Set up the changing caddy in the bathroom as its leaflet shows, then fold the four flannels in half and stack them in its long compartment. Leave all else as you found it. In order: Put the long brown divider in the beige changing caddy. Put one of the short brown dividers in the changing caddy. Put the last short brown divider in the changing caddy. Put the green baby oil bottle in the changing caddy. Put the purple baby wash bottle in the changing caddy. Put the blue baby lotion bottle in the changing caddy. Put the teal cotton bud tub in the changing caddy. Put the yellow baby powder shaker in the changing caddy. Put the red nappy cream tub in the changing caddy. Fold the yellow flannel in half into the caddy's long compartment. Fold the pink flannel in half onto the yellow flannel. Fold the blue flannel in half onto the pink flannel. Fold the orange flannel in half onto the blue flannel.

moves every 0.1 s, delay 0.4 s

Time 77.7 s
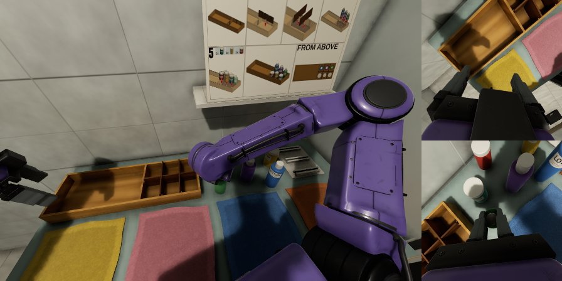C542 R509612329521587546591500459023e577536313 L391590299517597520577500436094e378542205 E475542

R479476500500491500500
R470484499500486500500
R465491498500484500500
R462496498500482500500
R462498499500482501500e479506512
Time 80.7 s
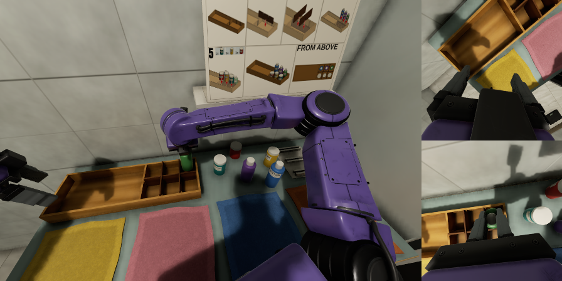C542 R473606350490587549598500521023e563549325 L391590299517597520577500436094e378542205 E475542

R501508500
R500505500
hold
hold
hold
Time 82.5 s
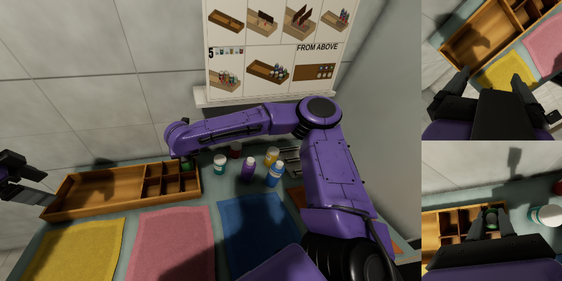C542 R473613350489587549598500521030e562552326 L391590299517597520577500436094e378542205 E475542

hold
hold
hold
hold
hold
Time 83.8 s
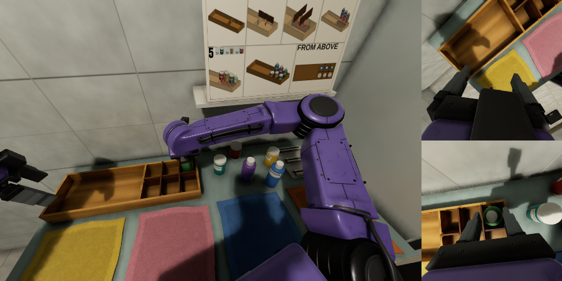C542 R474610347489587549598500521048e563549325 L391590299517597520577500436094e378542205 E475542

R527494472500517499500
R535495482499519499500
R543496494499520500500
R547497503499521500500e529494488
R549498509500521500500e532499489
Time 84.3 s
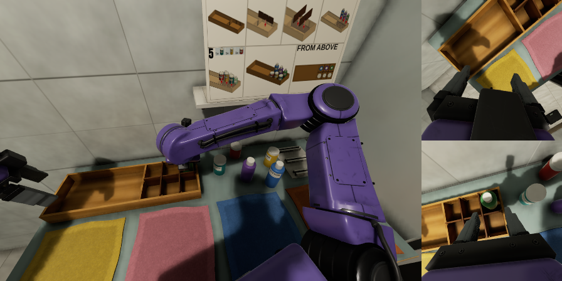C542 R479604333496586550600501507055e563540320 L391590299517597520577500436094e378542205 E475542

R550498511500520499500e533502489
R551498512500520499500e534504488
R551498512499520499500
R550498513499520500500
R549499513500520500500
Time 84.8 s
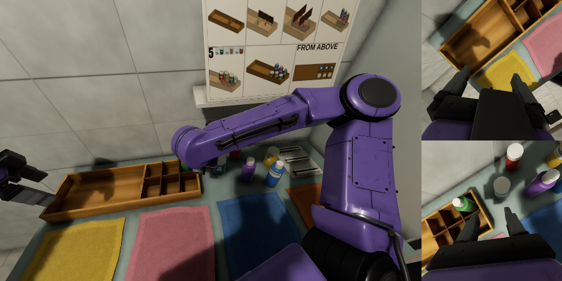C542 R499602332511587549597501476055e576537314 L391590299517597520577500436094e378542205 E475542

R546500512500519499500
R543501510500518499500e526514489
R539504510500516499500
R534508510500514499500
R525513508500509499500
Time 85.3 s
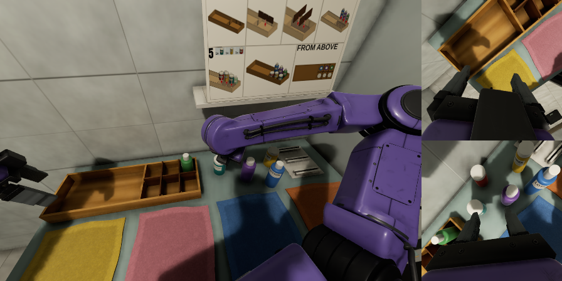C542 R522601338526587543585501447055e592541308 L391590299517597520577500436094e378542205 E475542

R515517506500505499500
R507519504
R504519503500501500500
R502516502
R502512502
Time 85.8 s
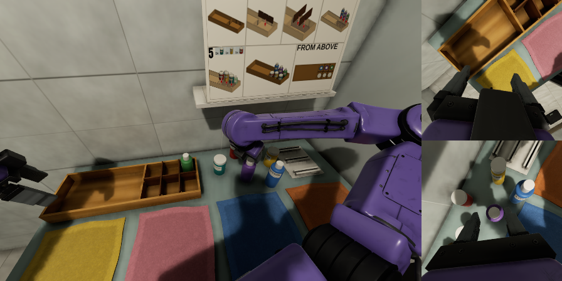C542 R537604342534587536572500431055e600548305 L391590299517597520577500436094e378542205 E475542

R501507501
hold
hold
hold
R500500500500500500493
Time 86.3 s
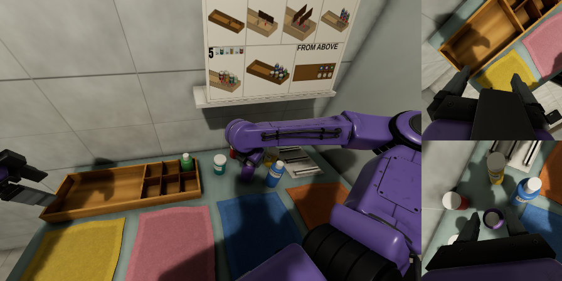C542 R539612344535587535571500430055e601551306 L391590299517597520577500436094e378542205 E475542

hold
hold
R500499500500500500494
hold
hold
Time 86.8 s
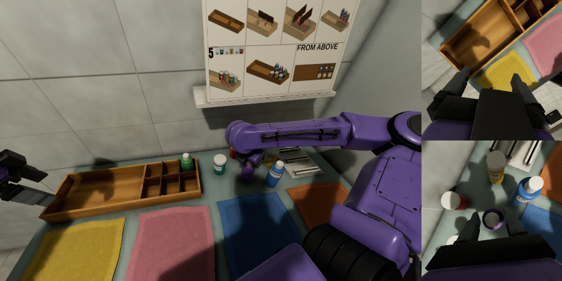C542 R539612344535587535571500430048e601551306 L391590299517597520577500436094e378542205 E475542

R500500500
R500500500500500500493
hold
R500500500500500500493
hold
R500500500500500500493
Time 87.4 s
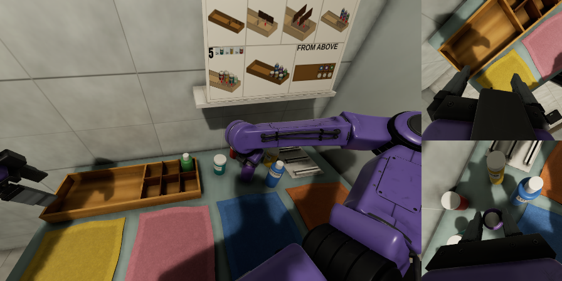C542 R539612344535587535571500430035e601551306 L391590299517597520577500436094e378542205 E475542

hold
hold
R500500500500500500504
hold
hold
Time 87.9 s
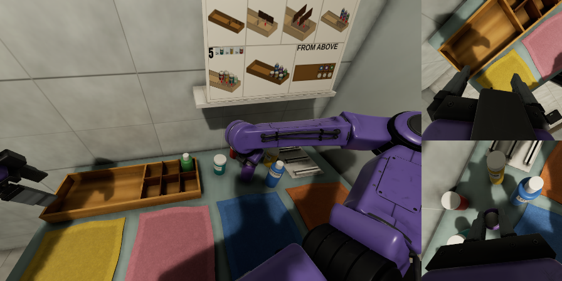C542 R539612344535587536571500430029e601551306 L391590299517597520577500436094e378542205 E475542

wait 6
R500495499
R500488497
R499479496
R499473494e500491494
R498469494e500490494
R496468493500499500500e498491496
R487471493500496500500e492488500
R477477492500492500500e485484503
R466484491500489499500e478481508
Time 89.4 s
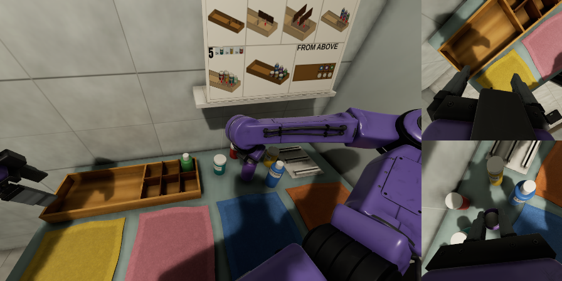C542 R539605342535587535571500430029e601548304 L391590299517597520577500436094e378542205 E475542

R460489490500487500500
R456494490500485500500
R454497490500484501500
R452499490500484500500
R451500490500483500500
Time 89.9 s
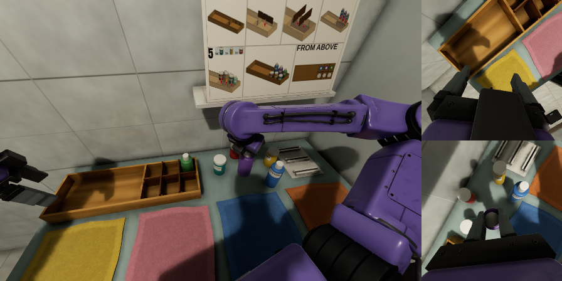C542 R529593338532587539578500438029e594540306 L391590299517597520577500436094e378542205 E475542

R450500490500483500500
R450499491500483501500
R451499492500483501500
R452499492501483501500
R452499494501484501500e466502510
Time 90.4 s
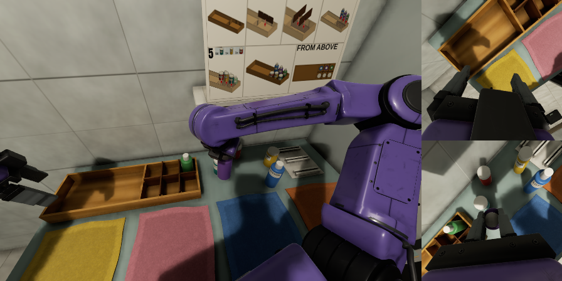C542 R508593333521587545591499459029e578533311 L391590299517597520577500436094e378542205 E475542

R452499496500484501500e466505510
R453500498500485500500e467508510
R454500500500486500500
R456500504500486501500
R458500507500486501500
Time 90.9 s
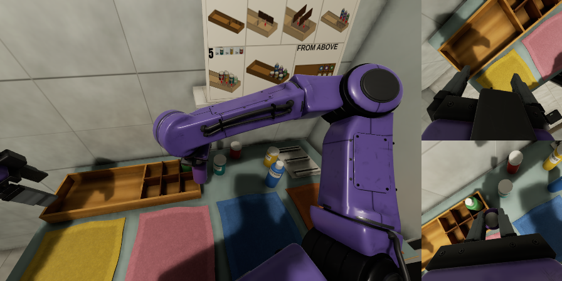C542 R485592330508587549599500484029e561532315 L391590299517597520577500436094e378542205 E475542

R465500516500488501500
R473501525501490500500e485518511
R482502533501493501500
R488502535501495501500
R493502531500496500500
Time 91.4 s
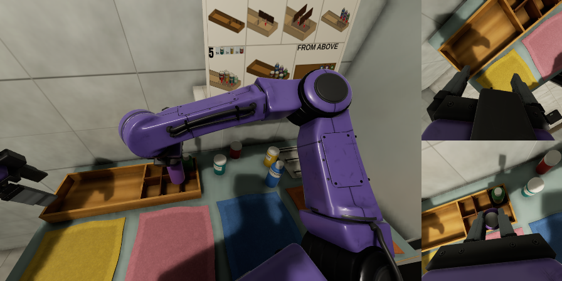C542 R464592331497587549600500507029e547537318 L391590299517597520577500436094e378542205 E475542

R496501524500497500500
R498500514
hold
hold
hold
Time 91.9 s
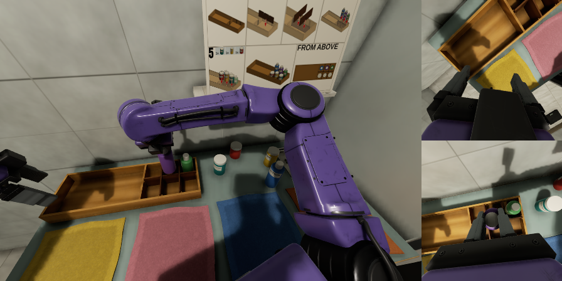C542 R456593344492587549599500517029e545544322 L391590299517597520577500436094e378542204 E475542

R501503500
R501509500
R500516500e500509505
R500521500e499512506
R500523500
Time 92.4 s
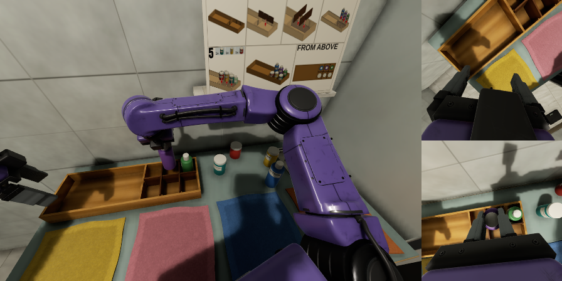C542 R456594347491587549598500518029e545544323 L391590299517597520577500436094e378542205 E475542

R501522500
R501520499
R501517499
R500514499
R500511500
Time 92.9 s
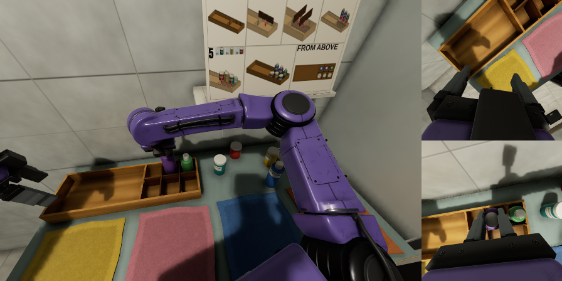C542 R456603347491587549598500518029e545549325 L391590299517597520577500436094e378542204 E475542

R500507500
R500504499
R500502499
hold
hold
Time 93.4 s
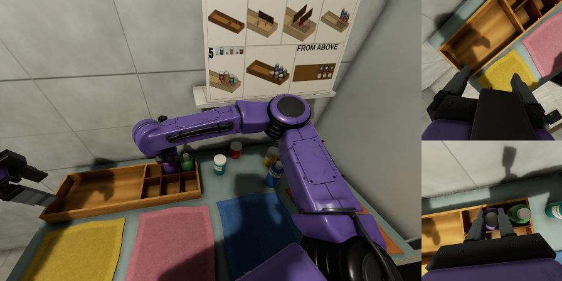C542 R456610347491587549598500518029e544551326 L391590299517597520577500436094e378542205 E475542

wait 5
R500501500500500500507
hold
R500501500500500500510
R500501500500500500507
hold
hold
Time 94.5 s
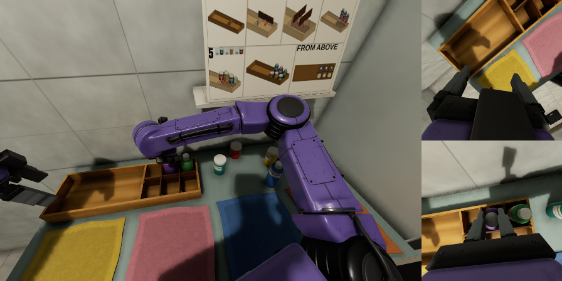C542 R456610347491586549598500518029e544551326 L391590299517597520577500436094e378542205 E475542

R500500500500500500510
hold
hold
hold
R501499500500500500506
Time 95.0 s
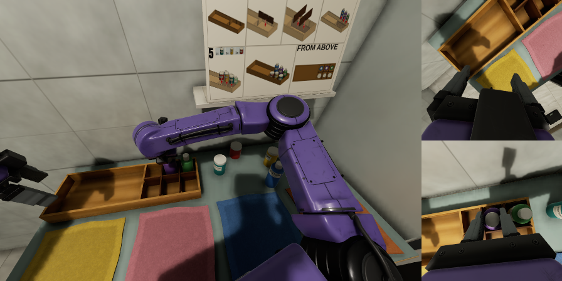C542 R456611347491586549598500518038e544551326 L391590299517597520577500436094e378542205 E475542

hold
hold
hold
hold
hold
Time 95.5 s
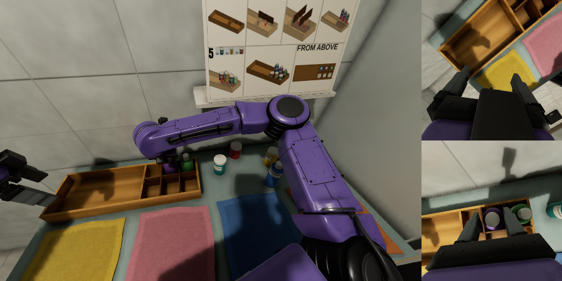C542 R456610347491586549598500518053e544551326 L391590299517597520577500436094e378542205 E475542

R500496497
R501492493
R502486488e502494498
R504482485
R511482482499501500500
R519485480497502500500
R528489478496503499500
R534493477496503499503e526490495
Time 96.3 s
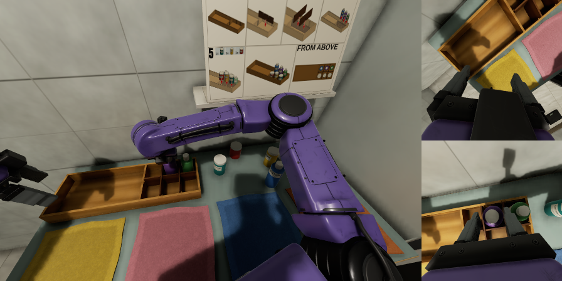C542 R457607344491586549598500518053e545549325 L391590299517597520577500436094e378542205 E475542

R538495476495504499500e531492495
R541495477495504499500e534494494
R545496482495504499500e540497493
R549497487495503499500e546503493
R553498494494502499500
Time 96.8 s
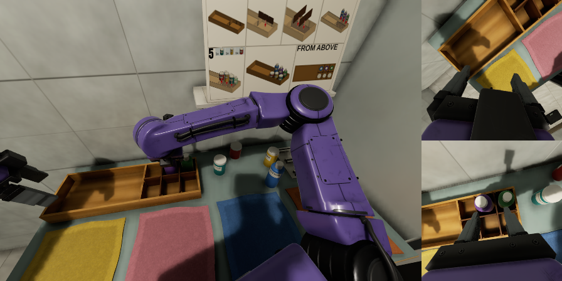C542 R468601334493589546599500515056e556543323 L391590299517597520577500436094e378542205 E475542

R554499498494501499500
R556499502495501498500
R556500503495501498500
R557499505495501499500
R558500507495500499500
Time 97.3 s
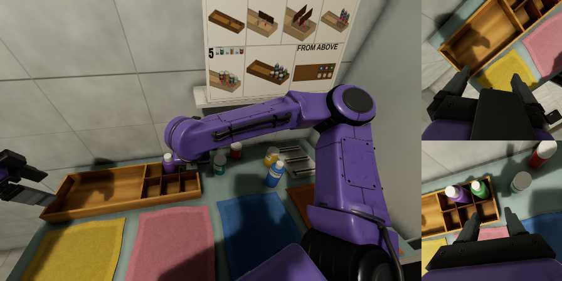C542 R490599328495592539599501510056e578545319 L391590299517597520577500436094e378542205 E475542

R558500507496500499500
R558500507496500498500
R557500507496501498500
R555500507495500499500
R552501507496500499500
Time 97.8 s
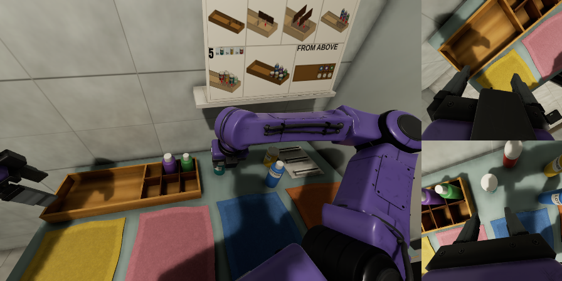C542 R516599330496595532600501510056e604559307 L391590299517597520577500436094e378542205 E475542

R550501507496500499500
R547502507496501498500
R544503507
R540506506497500499500e508522475
R536509505497500499500
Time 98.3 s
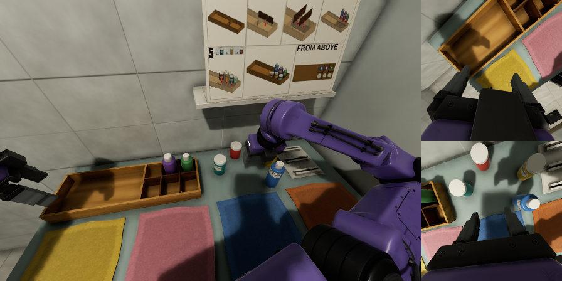C542 R541599333497596526600501510056e618579292 L391590299517597520577500436094e378542205 E475542

R526514504
R515518503
R507520502
R503519502
R501516501
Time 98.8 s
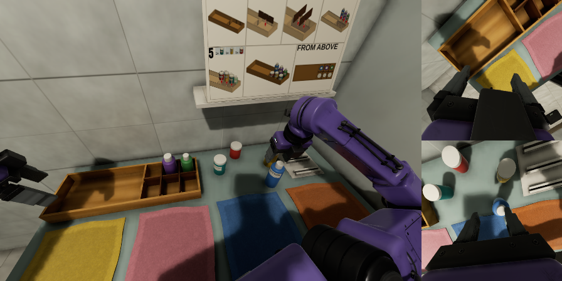C542 R560601336497598521600501509056e621589281 L391590299517597520577500436094e378542205 E475542

R501512501
R500507501
hold
hold
hold
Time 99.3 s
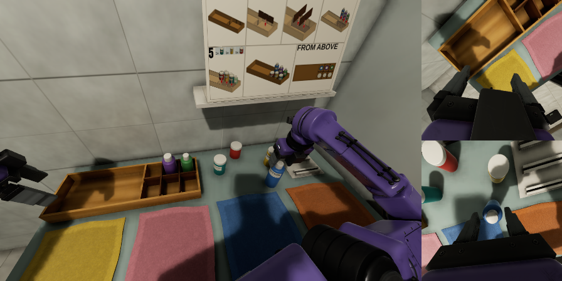C542 R563610337498598521600500509056e621595277 L391590299517597520577500436094e378542205 E475542

R500500499500500500493
hold
R500500500500500500493
hold
R500499500500500500493
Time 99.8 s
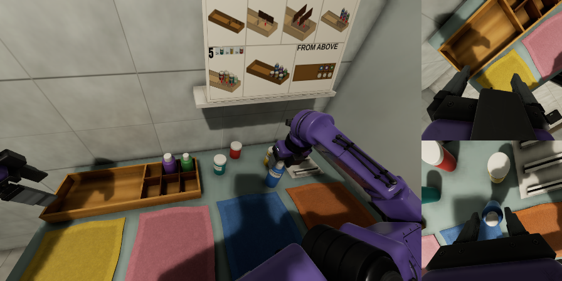C542 R563611337498598521600500509049e621595277 L391590299517597520577500436094e378542205 E475542

hold
R500500500500500500493
hold
R500500500500500500493
hold
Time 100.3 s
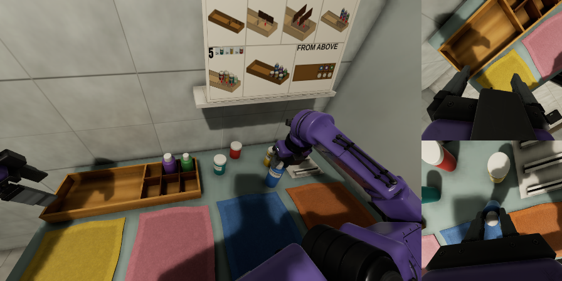C542 R563611337498598521600500509035e621595277 L391590299517597520577500436094e378542205 E475542

R500500500500500500493
hold
hold
R500500500500500500504
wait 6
R499494499
R499488498
R498479497
R497472497
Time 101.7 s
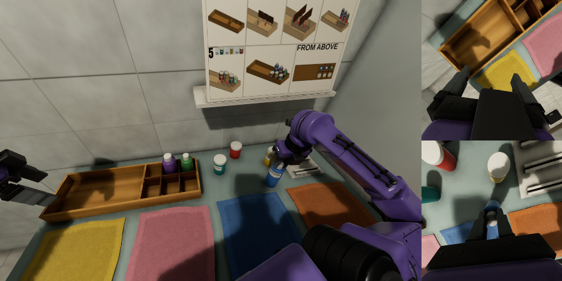C542 R563611337498598521600500509025e621595277 L391590299517597520577500436094e378542205 E475542

R494468496
R490469495
R481474493
R471480492
R463486491500499500500
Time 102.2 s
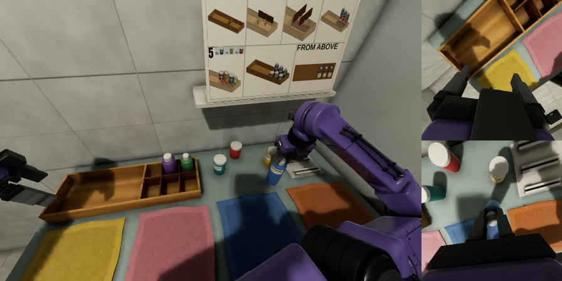C542 R562601335498598521600500509025e621589281 L391590299517597520577500436094e378542205 E475542

R459491491
R456494491
R454496491500499500500
R452497491
R451498490500498501500
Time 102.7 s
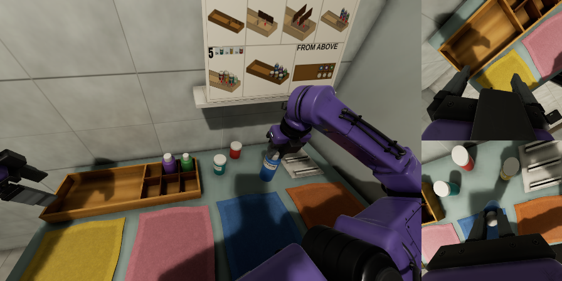C542 R548593332498598520600500510025e618577291 L391590299517597520577500436094e378542205 E475542

R450499490
R449499490
R448499490500499500500
R448499490
R448499491501499500500
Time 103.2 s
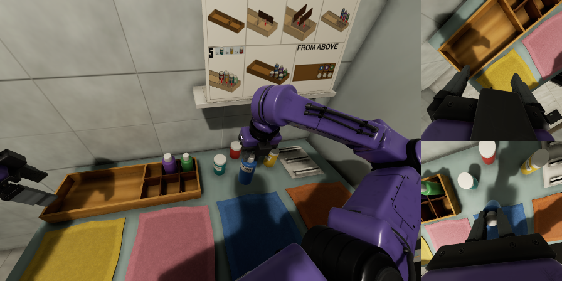C542 R526591327498598520599500512025e607562305 L391590299517597520577500436094e378542205 E475542

R448499491501499501500
R448498492500498501500e451482518
R448499493
R448499496
R448499497501499501500
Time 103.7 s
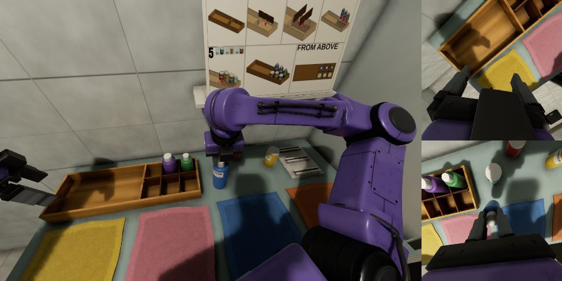C542 R502591323498598521599499513025e586548316 L391590299517597520577500436094e378542205 E475542

R449499499e450493506
R449499500501499501500e450497504
R449499502500499501500
R450499503500498501500
R451499505
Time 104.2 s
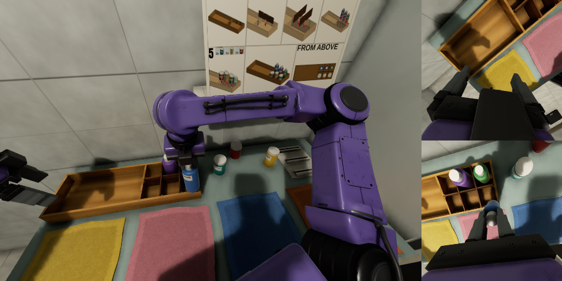C542 R478591320497598520599499515025e562542321 L391590299517597520577500436094e378542205 E475542

R452499507
R455500511501499500500e457508495
R459500517
R469501525
R479501533
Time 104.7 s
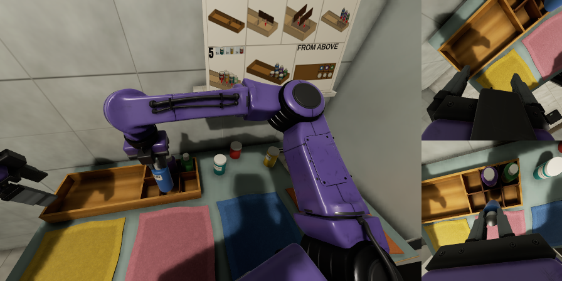C542 R454591321497598520599500517025e539541320 L391590299517597520577500436094e378542205 E475542

R488501538
R493501539
R496500533e494512502
R498500526
R499500515
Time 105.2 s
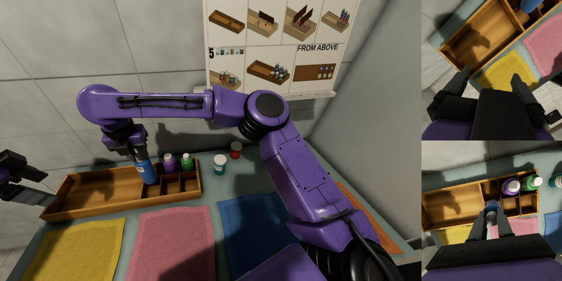C542 R440592332497598520598499517025e526546318 L391590299517597520577500436094e378542205 E475542

hold
R501499502
hold
hold
hold
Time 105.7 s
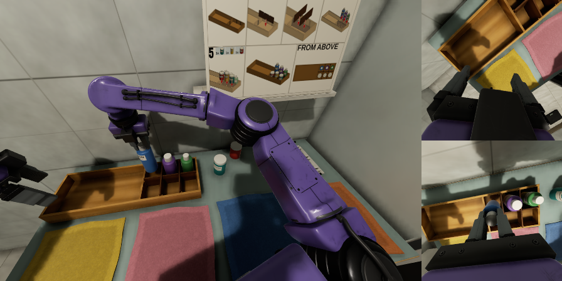C542 R439592342497598520598500518025e523550319 L391590299517597520577500436094e378542205 E475542

hold
R500503500
R500509500
R500516500
R501520500
R501522499
R501522499
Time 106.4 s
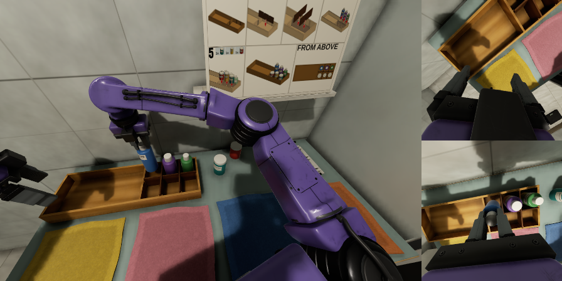C542 R439593342497598521598500517025e523550319 L391590299517597520577500436094e378542205 E475542

R500520499
R500517500e502512505
R500514500e502510504
R501511500
R501507500
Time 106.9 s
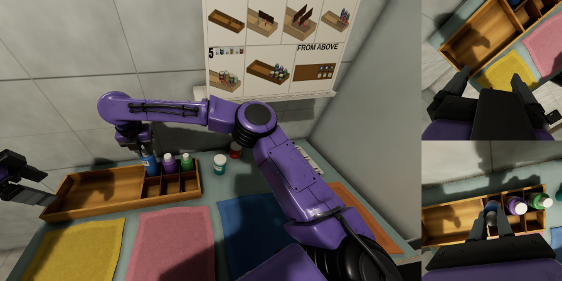C542 R439603342497598521598500517025e524554321 L391590299517597520577500436094e378542205 E475542

R500504500
R500502499
hold
hold
hold
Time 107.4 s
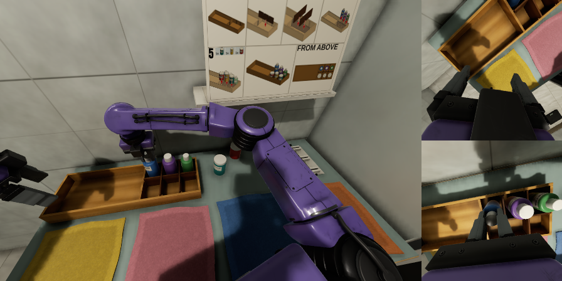C542 R439609342497598521598500517025e524557322 L391590299517597520577500436094e378542205 E475542

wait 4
R500501500499499500490
hold
R500501500500500500510
R500501499500500500500
hold
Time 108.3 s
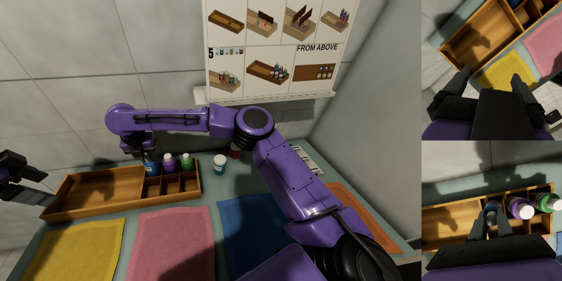C542 R439609343497598521598500517025e524557322 L391590299517597520577500436094e378542205 E475542

hold
R500500500500500500510
hold
R500500501500500500505
hold
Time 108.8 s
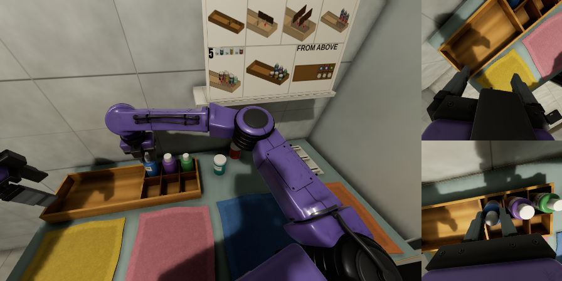C542 R439609342496598521598500518035e524557323 L391590299517597520577500436094e378542205 E475542

hold
hold
hold
R501496497
R501492494
